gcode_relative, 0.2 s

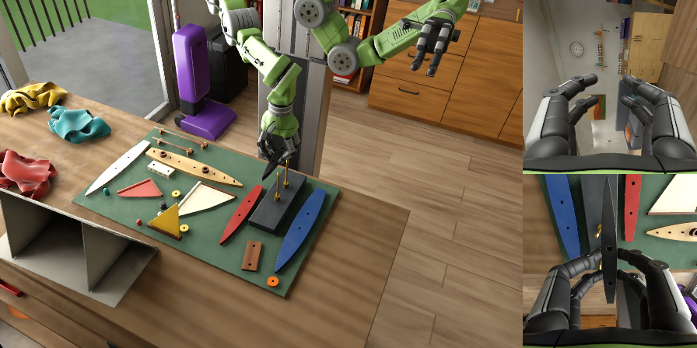R 437 184 171, 0 0 -100, 1 -100 0, 15, tips 18 -16 145, 18 15 145, -18 15 145, -18 -16 145. L 339 480 495, 100 0 -8, -8 0 -100, 35, tips 18 26 147, 18 -25 146, -18 -25 146, -18 25 146. Base. Camera 1243 534 935, -65 -32 -69, -45 89 1

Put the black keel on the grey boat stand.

T1 G91 G1 X2.9 Y5.4 Z-0.8 A0.0 B0.0 C0.0 S0.6
T2 G91 G1 X0.0 Y0.0 Z0.0 A0.0 B0.0 C0.0 S34.6
